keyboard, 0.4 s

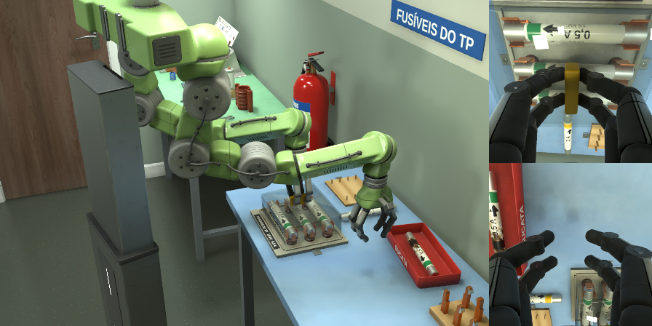R 314 901 1306, 0 100 0, -95 0 -30, 36, tips 19 -26 147, 18 26 146, -18 26 147, -18 -26 147. L 138 924 1525, 6 100 -3, -28 5 96, 8, tips 18 13 145, 18 -11 145, -18 -11 145, -18 14 145. Base. Camera 1029, -2 46 89, 100 3 0

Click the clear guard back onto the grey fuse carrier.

L> a3 f7 w2 j2 x8
